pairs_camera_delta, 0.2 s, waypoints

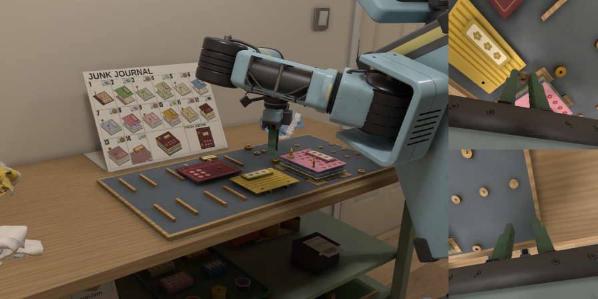R 461 -12 1492, -2 95 32, 81 -17 56, 31. L 135 -1 1366, -3 95 32, 29 -30 91, 19. Base. Camera 514, 3 -95 -32

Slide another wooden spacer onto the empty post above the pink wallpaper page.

R: position x=+0 y=+0 z=+0 | L: position x=+48 y=-11 z=-25 rotation rx=-0.2 ry=+0.1 rz=-0.3 grip=-18
